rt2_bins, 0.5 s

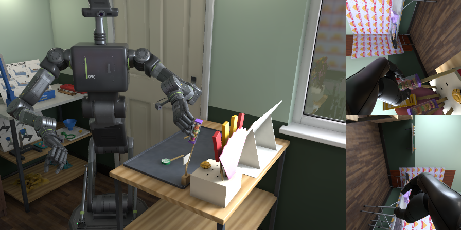R 601 -119 133, 72 -19 -67, 38 91 15, 22, tips 15 21 125, 15 73 126, 6 43 74, -10 40 66, -21 39 60. L 585 439 284, 26 67 -69, -92 38 2, 11, tips 15 -30 124, 15 -69 125, 7 -44 70, -10 -41 62, -22 -39 56. Base. Camera 1742 286 789, -94 6 -35, 6 100 2

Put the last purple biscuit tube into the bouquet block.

0 128 128 128 128 128 128 198 128 128 128 128 128 128 128 128 128 128 128 128 128 128 128 163 162 127 180 147 93 255 128 128 128 128 128 128 128 128 128 128 128 128 128 128 128 128 128 128
